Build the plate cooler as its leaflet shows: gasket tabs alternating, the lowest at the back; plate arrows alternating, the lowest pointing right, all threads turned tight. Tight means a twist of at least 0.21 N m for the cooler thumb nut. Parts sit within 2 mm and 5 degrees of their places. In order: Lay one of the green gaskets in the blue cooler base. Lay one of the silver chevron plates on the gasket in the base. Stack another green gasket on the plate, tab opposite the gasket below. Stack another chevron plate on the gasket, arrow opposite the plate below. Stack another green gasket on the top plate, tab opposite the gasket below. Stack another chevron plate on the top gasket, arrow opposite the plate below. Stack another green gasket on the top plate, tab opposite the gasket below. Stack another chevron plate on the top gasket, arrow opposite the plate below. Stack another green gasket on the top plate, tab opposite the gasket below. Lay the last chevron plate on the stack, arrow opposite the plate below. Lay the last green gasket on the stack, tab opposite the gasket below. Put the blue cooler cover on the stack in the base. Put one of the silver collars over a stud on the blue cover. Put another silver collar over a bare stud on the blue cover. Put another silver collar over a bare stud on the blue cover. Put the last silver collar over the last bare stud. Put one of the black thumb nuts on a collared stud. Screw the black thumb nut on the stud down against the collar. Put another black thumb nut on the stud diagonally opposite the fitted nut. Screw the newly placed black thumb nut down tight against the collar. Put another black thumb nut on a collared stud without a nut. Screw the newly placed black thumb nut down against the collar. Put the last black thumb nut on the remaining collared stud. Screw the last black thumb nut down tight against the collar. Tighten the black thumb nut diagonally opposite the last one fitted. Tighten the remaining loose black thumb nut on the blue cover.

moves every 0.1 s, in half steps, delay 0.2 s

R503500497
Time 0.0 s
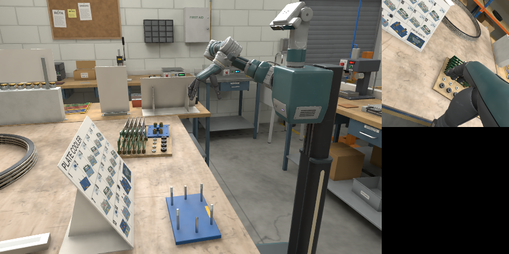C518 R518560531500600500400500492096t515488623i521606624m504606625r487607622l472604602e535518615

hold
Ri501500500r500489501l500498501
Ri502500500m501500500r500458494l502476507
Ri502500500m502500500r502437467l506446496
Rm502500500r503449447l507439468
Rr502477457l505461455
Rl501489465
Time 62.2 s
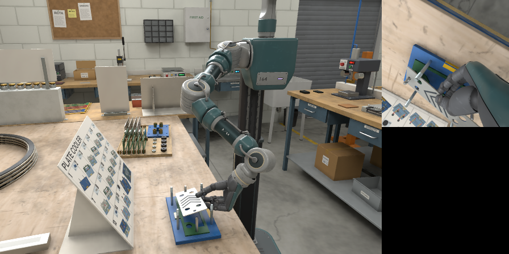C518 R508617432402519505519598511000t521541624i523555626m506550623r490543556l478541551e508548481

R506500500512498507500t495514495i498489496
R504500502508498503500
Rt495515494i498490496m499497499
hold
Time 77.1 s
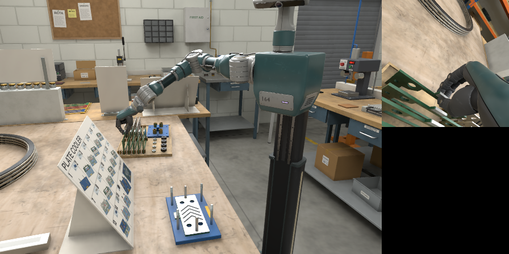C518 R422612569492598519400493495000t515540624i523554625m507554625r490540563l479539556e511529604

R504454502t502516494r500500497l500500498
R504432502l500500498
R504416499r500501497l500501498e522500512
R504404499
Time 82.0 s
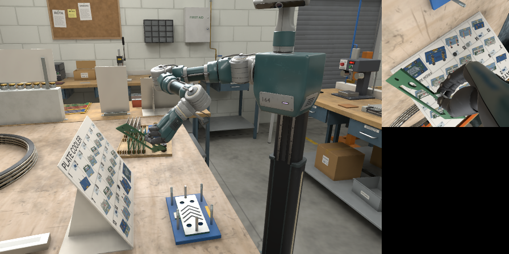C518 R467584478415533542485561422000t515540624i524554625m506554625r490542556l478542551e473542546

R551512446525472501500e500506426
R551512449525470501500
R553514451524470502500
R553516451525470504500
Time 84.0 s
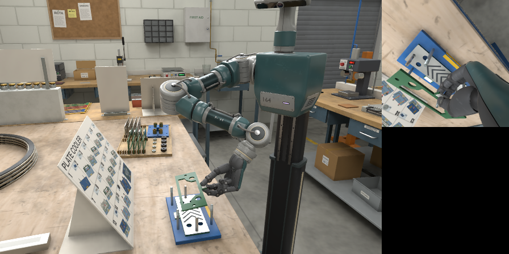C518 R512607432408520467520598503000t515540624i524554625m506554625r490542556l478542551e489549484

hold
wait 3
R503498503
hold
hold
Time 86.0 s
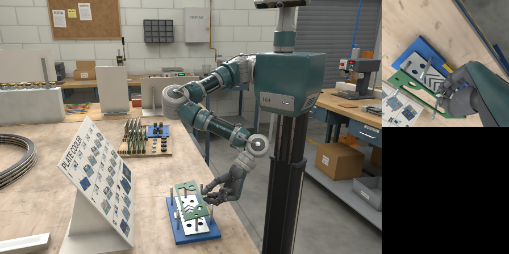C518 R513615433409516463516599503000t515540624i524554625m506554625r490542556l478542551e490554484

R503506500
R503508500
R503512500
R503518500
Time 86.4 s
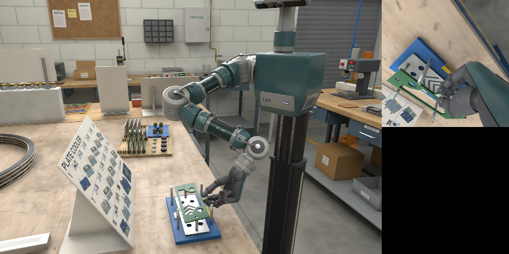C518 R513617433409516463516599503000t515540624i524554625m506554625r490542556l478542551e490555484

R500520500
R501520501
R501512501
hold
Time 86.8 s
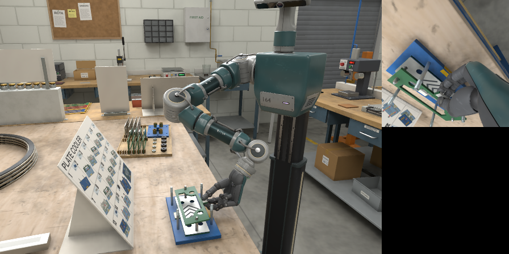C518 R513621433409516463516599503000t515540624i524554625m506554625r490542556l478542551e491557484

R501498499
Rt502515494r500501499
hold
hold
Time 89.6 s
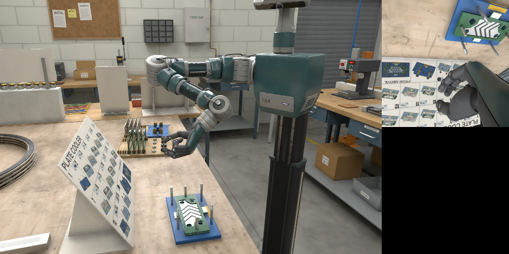C518 R479586466401511511503586450013t515533624i524561625m507561625r490540566l479539559e472529522

R434492573476528501500
R435494574476530501500
R437496576473530501500
R439500579473530501500
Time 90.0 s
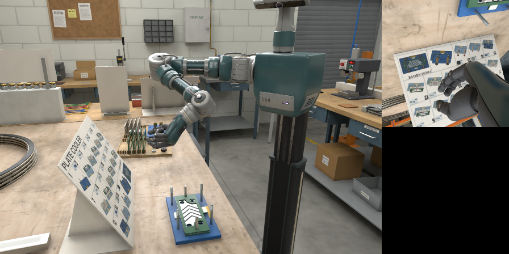C518 R465584482406515529492575435013t515533624i524561625m507561625r490540566l479539559e472529546

R442502582475528499500
R442504582475528499500
R444506583475528499500
R445508585476530501500
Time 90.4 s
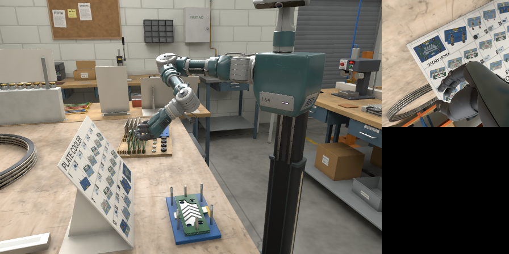C518 R452584499414523546477562425013t515533624i524561625m507561625r490540566l479539559e479531568

R448508587474530502500
R448510587473528501500
R452512589473528501500
R453512590475528499500
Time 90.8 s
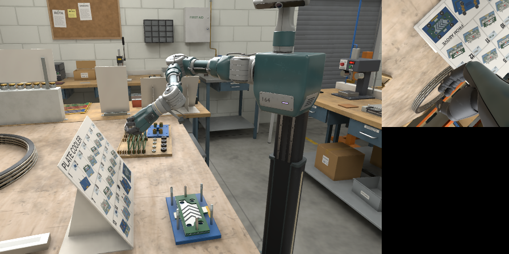C518 R441587517425532558460548422013t515533624i524561625m507561625r490540566l479539559e489532584

R456512591475528499500
R457512592475528499500e552508544
R459512593473530501500e550512538
R462514594473530501500
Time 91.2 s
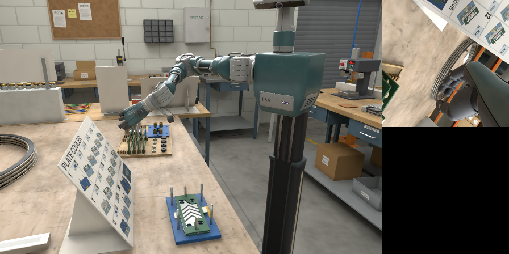C518 R430591539440546565442532425013t515533624i524561625m507561625r490540566l479539559e502533598

R464514594473528501500
R467516597475528499500
R468514598475528499500
R470512597473530501500e529512517
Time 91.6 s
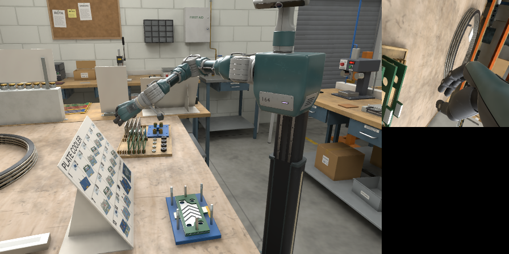C518 R423594556452557567429520432013t515533624i524561625m507561625r490540566l479539559e509534603

R474512595473530501500e528514515
R477512595473528501500e521512511
R478512597475528499500e515508508
R481512597475528499500
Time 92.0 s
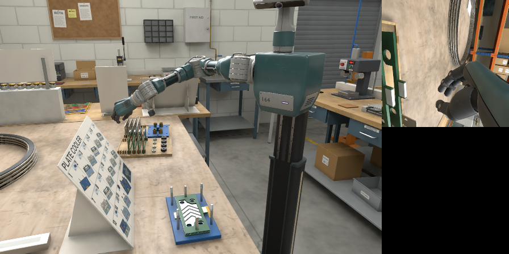C518 R417598576467570563416509447013t515533624i524561625m507561625r490540566l479539559e515536606

R486510596475528499500
R488510596474530502500
R491508596474530502500
R494506596475528499500e499506499
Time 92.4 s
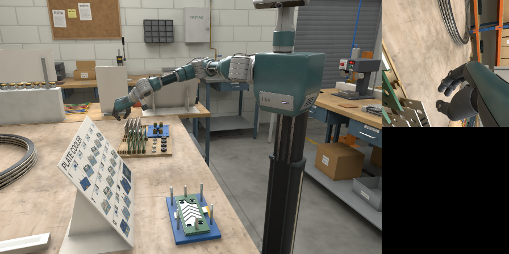C518 R413601596480581555407501464013t515533624i524561625m507561625r490540566l479539559e519537608

R495504595475528499500
R497504588476528501500
R500502555484518501500
hold
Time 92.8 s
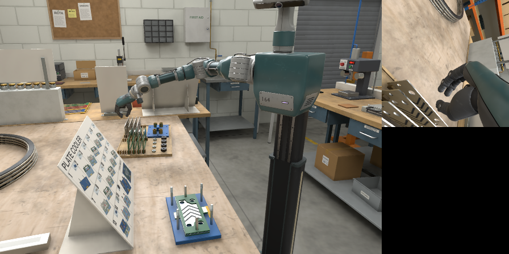C518 R412604616491590542401497485013t515533624i524561625m507561625r490540566l479539559e519538608

R503496497
hold
R503500497
R504512493501500501500
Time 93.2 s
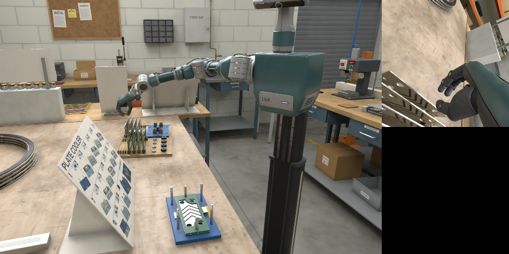C518 R411604623493593536400496493013t515533624i524561625m507561625r490540566l479539559e519538608

R507524490
R507530490500500503500
R504532496
R503534497
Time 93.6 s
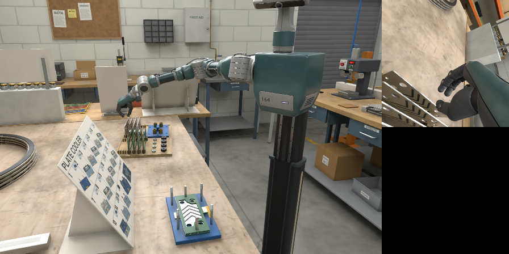C518 R412607622493593536400495493013t515533624i524561625m507561625r490540566l479539559e519538608

R503534497e483512491
R503526497e486508491
R503518497e488504493
hold
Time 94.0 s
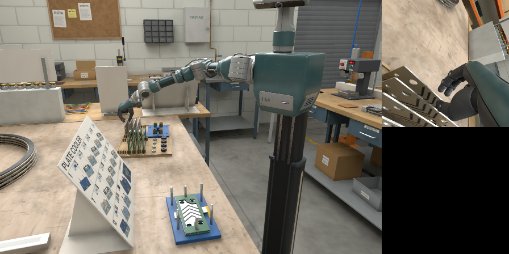C518 R412614622492593536400494493013t515533624i524561625m507561625r490540566l479539559e517539607

hold
hold
Rt500502500i500497500m500497500
Rt500504500i500495500m500495500
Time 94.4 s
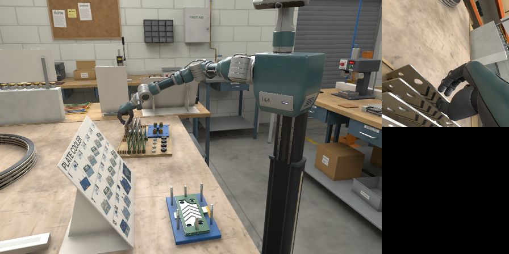C518 R412616622492593536400494493012t515534624i524561625m507561625r490540566l479539559e517540607

Ri500495500
Rt500504500i500495500m500495500
Rt500504500i500495500m500495500
Ri500495500m500495500
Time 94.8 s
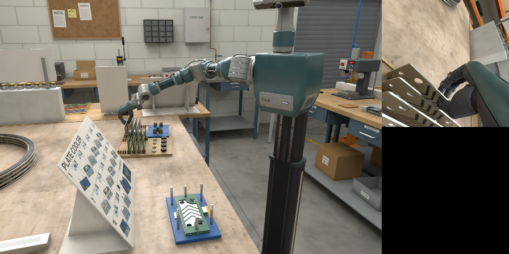C518 R412616622492593536400494493004t515537624i524556625m507556625r490540566l479539559e517540607

Rt499500500i500498500m500499500
R507500499t500507497i499497498m499497498r500500499l500500499
R510498499t501514494i498495497m499495496r500500497l501500497
R509484497t502517493i498493497m499493496
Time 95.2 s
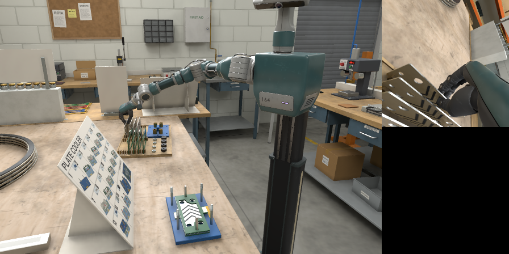C518 R412616622492593536400494493000t515538625i524552626m507553626r490540566l479539559e517540607

R506464497r500500497l501501497
R504442496t502514495r500500497l501500498
R506424497i498493497l500500498
R504410496r499500497l500500498
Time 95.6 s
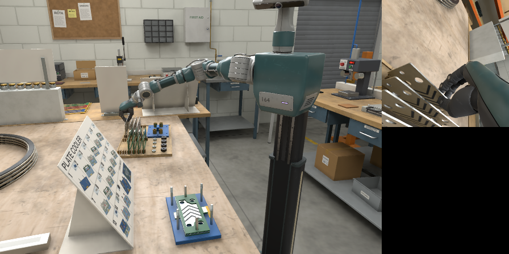C518 R413612622492593536400494493000t515540623i524552625m506553625r491540562l479540556e519540608

R503408497
R503438497r500501497l500501498
Re499502499
hold
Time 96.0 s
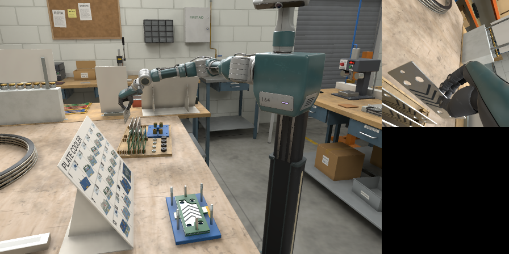C518 R413594622492593536400494493000t515540624i524552625m506553625r490540559l479540554e523537610

Rr500501498l500501498
hold
hold
R502498496r499502499l500501500
R500498494
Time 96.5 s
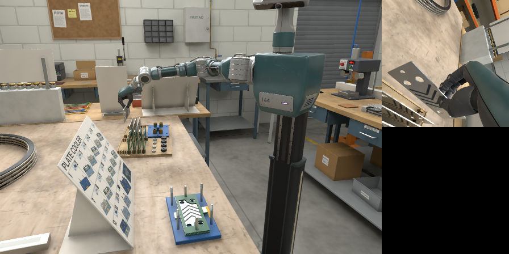C518 R413593622492593536400494493000t515540624i524552625m506553625r490542556l478541551e523537610

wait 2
R503498497
hold
R503488494501498501500
R503472492503496500500
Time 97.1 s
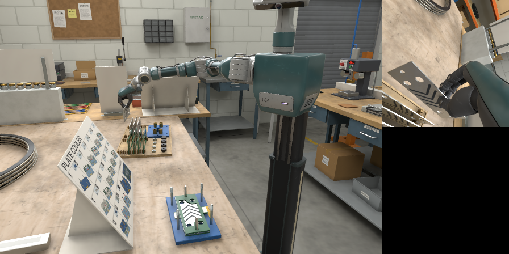C518 R413593622492593536400494493000t515540624i524552625m506553625r490543556l478542551e523537610

R502460473507492502500
R502454443516484502500
R503456421521476502500
R503460410524472502500e492496497
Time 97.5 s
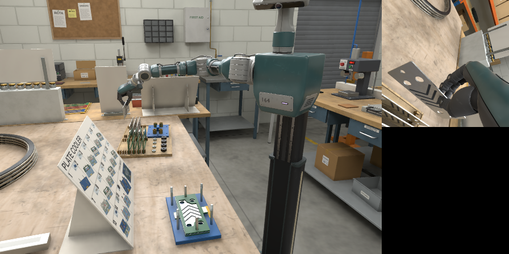C518 R413588619489591539401493489000t515540624i524552625m506553625r490543556l478542551e524536610

R503464407524470502500e494498497
R506468407524470502500e492492497
R510472406527470502500e487490495
R513476406527470502500e486496494
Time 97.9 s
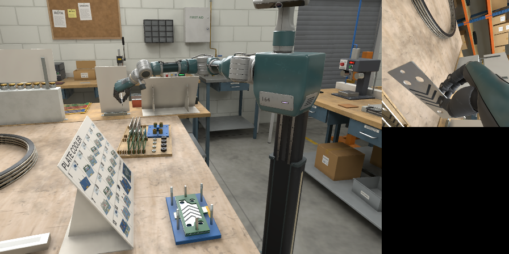C518 R413579601479584551405496468000t515540624i524552625m506553625r490543556l478542551e524535611

R514478404524470502500
R519482406524470502500
R521486406525470504500
R524490406527472502500
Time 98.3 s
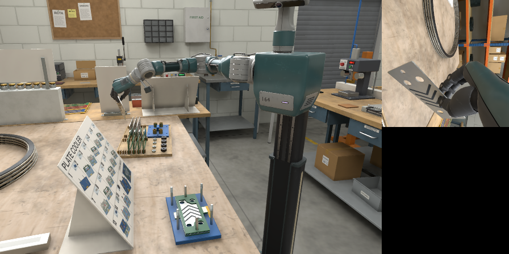C518 R414574582465573559415502448000t515540624i524552625m506553625r490543556l478542551e522533610

R524494406525472501500
R527494406524470502500e474498484
R530496406524470502500e472500485
R533500409525470504500e467498482
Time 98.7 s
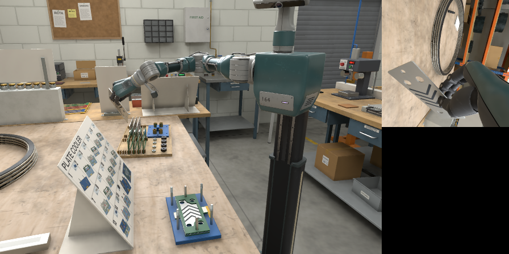C518 R418572563451561563427512432000t515540624i524552625m506553625r490543556l478542551e517531607

R534504411525470504500e465496478
R537506408525470504500e463498475
R540508408525470501500e460500472
R541510409525470501500
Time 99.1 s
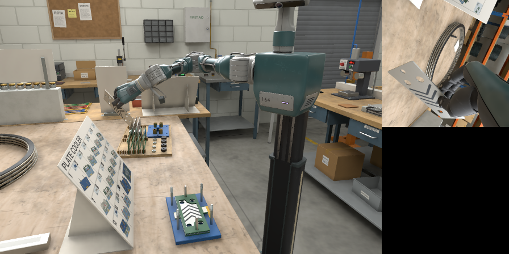C518 R424572544436548560443523421000t515540624i524552625m506553625r490543556l478542551e510531604

R544512412524470502500
R545514414525470504500
R545516414525470504500
R548518414525472504500
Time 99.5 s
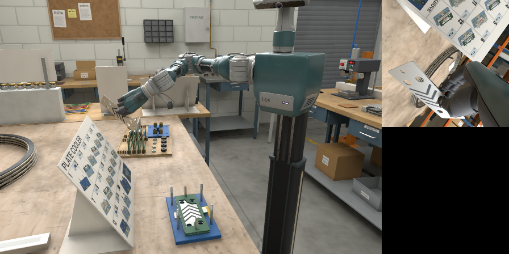C518 R431573525423537552461537416000t515540623i524552625m506553625r490543556l478542551e501531597

R549518415524472502500t501514495i498492497
R552520418524470502500
R554522420525470501500
R556522420525470504500e455510435
